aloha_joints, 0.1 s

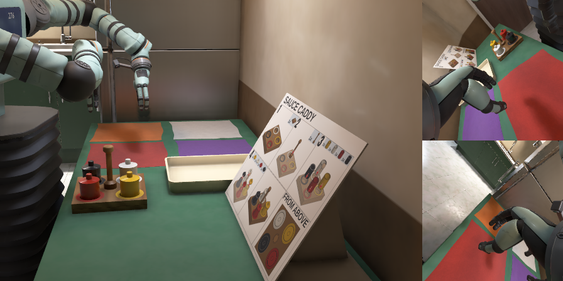R joints 70 -1 -74 97 77 -71 29, 219 233 158, 0 2 -100, -15 99 2, 42, tips 13 12 105, 18 67 105, 3 66 105. L joints 39 89 -56 120 120 -44 -33, 368 274 156, 1 -2 -100, -35 94 -2, 42, tips 13 -12 104, 18 -67 105, 4 -67 105. Torso joints 311. Base. Camera 650 -1157 483, -4 96 -29, 100 4 1
[0.684, 1.555, -0.972, 2.086, 2.089, -0.773, -0.577, 0.52, 0.013, -0.012, 0.104, 0.018, -0.067, 0.105, 0.004, -0.067, 0.105, 1.214, -0.022, -1.286, 1.688, 1.347, -1.244, 0.501, 0.52, 0.013, 0.012, 0.105, 0.018, 0.067, 0.105, 0.003, 0.066, 0.105, 0.311, 0.000, 0.000, 0.000]

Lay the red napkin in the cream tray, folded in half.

[0.681, 1.566, -0.971, 2.104, 2.080, -0.763, -0.571, 0.52, 0.012, -0.012, 0.104, 0.018, -0.066, 0.105, 0.004, -0.067, 0.105, 1.216, -0.022, -1.289, 1.699, 1.342, -1.251, 0.516, 0.52, 0.013, 0.011, 0.104, 0.018, 0.067, 0.105, 0.003, 0.067, 0.105, 0.311, 0.014, 0.006, -0.065]
